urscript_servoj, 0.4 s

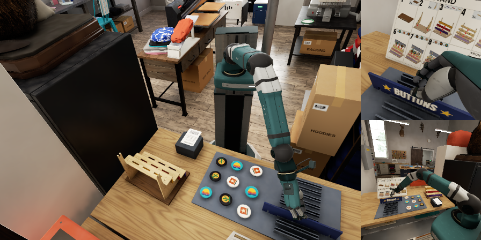R joints -20 65 67 0 45, 773 301 989, 13 51 -85, 97 -25 0, 11, tips 15 34 125, 24 60 125, 7 60 125. Torso joints 782. Base. Camera 1194 41 1845, -69 -26 -68, -23 96 -13
servoj([-0.3546, 1.1432, 1.1719, 0.0034, 0.7935])
rq_move(227)
set_thumb([0.015, 0.034, 0.125])
set_index([0.024, 0.060, 0.125])
set_middle([0.007, 0.060, 0.125])
set_torso([0.782])
set_base([0.000, 0.000, 0.0000])

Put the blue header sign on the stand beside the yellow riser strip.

servoj([-0.3548, 1.1672, 1.1641, -0.0120, 0.8058])
set_base([0.000, 0.000, -0.0001])
